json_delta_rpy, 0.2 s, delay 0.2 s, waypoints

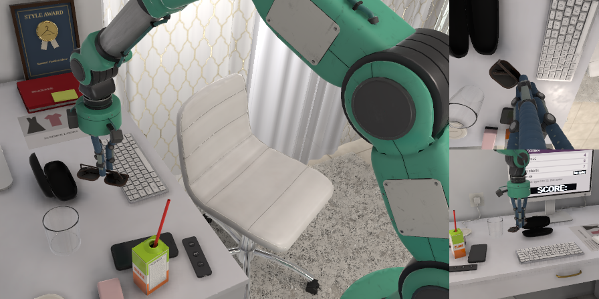R 743 -347 898, 0 0 -100, 6 -100 0, 9. Camera 279 500 1720, 15 -77 -62, -96 -25 8

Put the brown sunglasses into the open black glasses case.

{"arm": {"position": {"x": 66.1, "y": -11.0, "z": 4.6}, "rotation": {"roll": 0.3, "pitch": -0.3, "yaw": -31.0}, "grip": 0.05}}
